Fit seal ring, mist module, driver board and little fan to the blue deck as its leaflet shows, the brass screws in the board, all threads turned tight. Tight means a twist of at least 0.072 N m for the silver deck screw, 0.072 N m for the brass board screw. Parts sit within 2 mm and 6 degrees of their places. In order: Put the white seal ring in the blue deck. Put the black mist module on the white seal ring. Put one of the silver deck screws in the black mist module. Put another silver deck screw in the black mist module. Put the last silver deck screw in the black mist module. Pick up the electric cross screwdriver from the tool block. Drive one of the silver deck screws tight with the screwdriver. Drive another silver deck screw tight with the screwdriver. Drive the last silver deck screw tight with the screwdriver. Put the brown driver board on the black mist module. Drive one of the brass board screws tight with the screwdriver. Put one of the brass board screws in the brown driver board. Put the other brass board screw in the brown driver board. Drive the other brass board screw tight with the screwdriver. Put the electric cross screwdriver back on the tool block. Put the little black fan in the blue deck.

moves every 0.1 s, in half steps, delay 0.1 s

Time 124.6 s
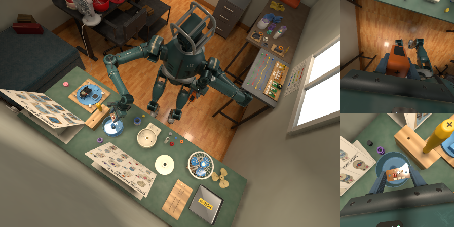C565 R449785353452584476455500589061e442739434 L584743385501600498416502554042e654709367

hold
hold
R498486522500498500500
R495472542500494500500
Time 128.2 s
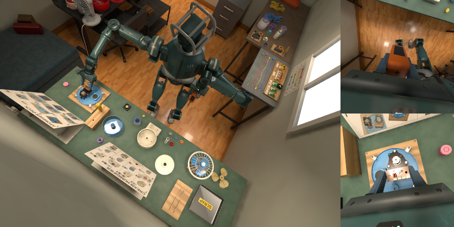C565 R391800416472584453415501553061e441728504 L584743385501600498416501554042e654709367

R499510502
R500504500
hold
hold
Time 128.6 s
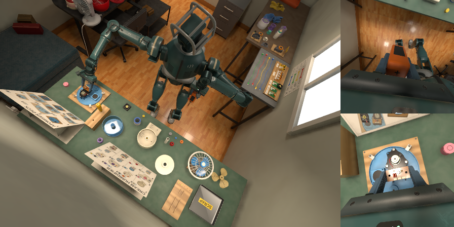C565 R390803416473584454415502553061e440729503 L584743385501600498416501554042e654709367

R502506501
R502512501
R500514500
R500512500
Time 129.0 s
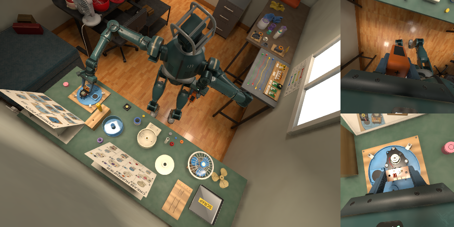C565 R391805416473584454415502553061e440729503 L584743385501600498416501554042e654709367

hold
R500504500500502500500
hold
hold
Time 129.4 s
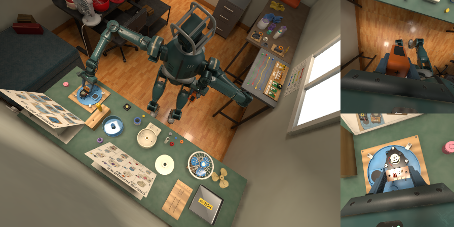C565 R391805416472584454416501554061e440729502 L584743385501600498416501554042e654709367

R502504501500500500510
R502504501500500500508
hold
hold
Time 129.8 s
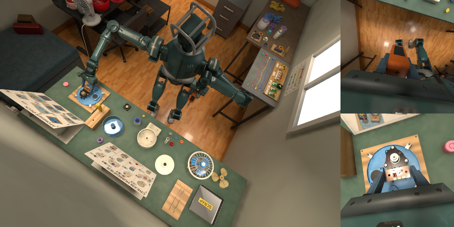C565 R391806416472584454416501554069e440729502 L584743385501600498416501554042e654709367

hold
hold
R500478500
R503456497501498498500
R520444485504496495500
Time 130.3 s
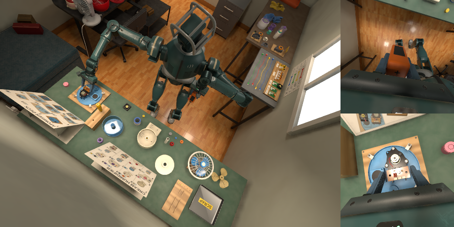C565 R391803416472584454416501554069e440729503 L584743385501600498416501554042e654709367

R541446469507494495460
R565454455511492493460
R581464447515488491460
R589472443519486489460
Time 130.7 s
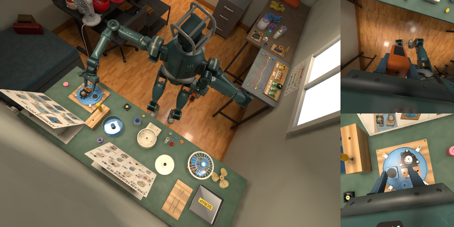C565 R401792409478588458413502550052e440728502 L584743385501600498416501554042e654709367

R592476443522484489466
R592478446522484489500
R591480445520484491500
R589482443522484492500e479512414
